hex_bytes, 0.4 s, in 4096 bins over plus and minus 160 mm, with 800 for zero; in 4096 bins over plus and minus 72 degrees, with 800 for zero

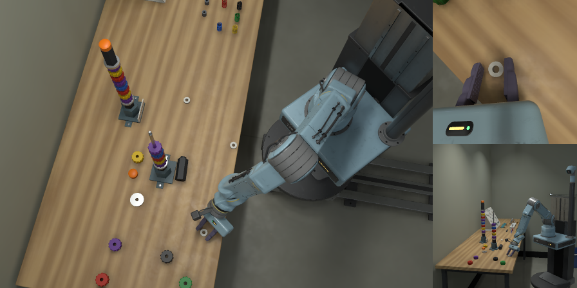R -37 1482 246, -54 67 -50, -67 1 74, 34. Base. Camera 2211, 1 94 34, 100 -1 0

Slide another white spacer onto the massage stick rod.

7E5803817800800800859800800800
